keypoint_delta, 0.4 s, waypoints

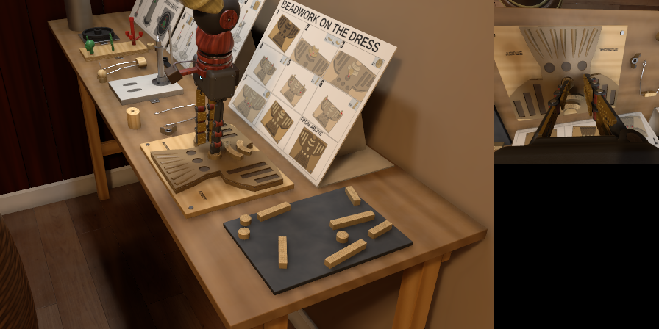R -74 521 964, -8 99 13, -44 -15 88, 32. Camera 579, 0 52 86, 100 0 0

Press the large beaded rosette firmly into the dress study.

R500488502501501497497499504
